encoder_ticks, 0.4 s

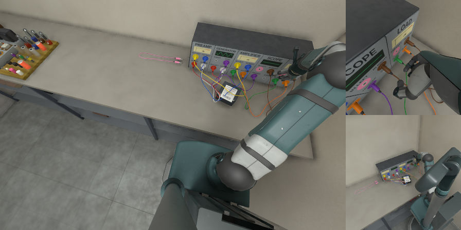R joints 27 45 81 30 63, 676 -266 995, 32 44 -84, 20 -90 -40, 16, tips 17 25 106, 17 69 108, 6 43 74. Torso joints 688. Base. Camera -2 189 1617, 40 11 -91, 26 -96 0
2350,2556,2970,2386,2767,16,17,25,106,17,69,108,6,43,74,688,0,0,2048

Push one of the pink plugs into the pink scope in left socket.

2271,2481,3083,2330,2644,17,17,25,106,17,69,108,6,44,74,688,0,0,2048
